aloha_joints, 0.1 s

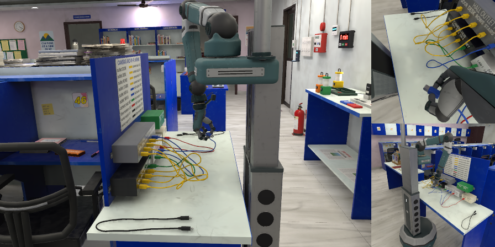R joints 66 67 132 -4 -95, 103 -182 138, -61 -11 -79, 64 51 -57, 3, tips 17 34 106, 18 59 108, 7 45 63. Torso joints 928. Base. Camera 97 1180 546, 9 -97 -24, -100 -8 -3
[1.151, 1.161, 2.296, -0.072, -1.653, 0.03, 0.017, 0.034, 0.106, 0.018, 0.059, 0.108, 0.007, 0.045, 0.063, 0.928, 0.000, 0.000, 0.000]

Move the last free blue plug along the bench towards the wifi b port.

[1.201, 1.268, 2.150, 0.149, -2.027, 0.00, 0.020, 0.050, 0.097, 0.022, 0.043, 0.099, 0.007, 0.045, 0.063, 0.928, 0.000, 0.000, 0.000]
